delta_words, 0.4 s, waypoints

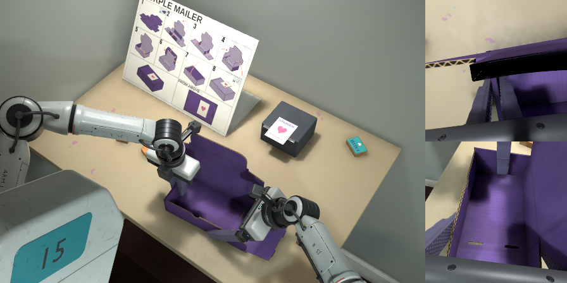R 20 1068 607, -61 70 38, 53 0 85, 120. L -105 1062 685, 3 99 11, 85 3 -53, 13. Base. Camera 1087, -1 78 62, 100 1 0

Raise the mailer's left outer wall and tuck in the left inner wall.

R right 2 down 1 tipright 1 close 4 L right 1 down 11 near 1 tipaway 0 close 1 B500500500
